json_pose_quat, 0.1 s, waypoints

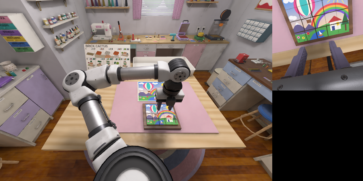R 520 -167 171, 0 -1 -100, -7 -100 1, 46. Base. Camera 251 -5 576, 70 -5 -71, -7 -100 0
{"arm": {"position": [0.520, -0.167, 0.171], "rotation": [0.003, 0.999, -0.035, 0.000], "gripper": 0.046}, "base": [0.000, 0.000, 0.000]}

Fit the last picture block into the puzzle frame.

{"done": true}
